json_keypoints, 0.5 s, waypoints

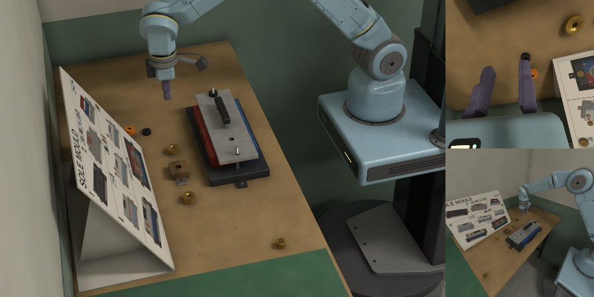R 621 23 110, 0 -1 -100, 8 100 -1, 33. Base. Camera 808 1521 1106, -16 -77 -62, -97 24 -4
{"arm": {"points": [620.2, 24.0, 229.9, 618.6, -2.9, 110.1, 622.8, 49.5, 109.8]}, "base": [0.0, 0.0, 0.000]}

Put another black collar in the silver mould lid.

{"arm": {"points": [678.1, 32.5, 167.0, 683.7, 6.1, 47.1, 675.3, 58.0, 46.8]}, "base": [0.0, -0.1, 0.000]}
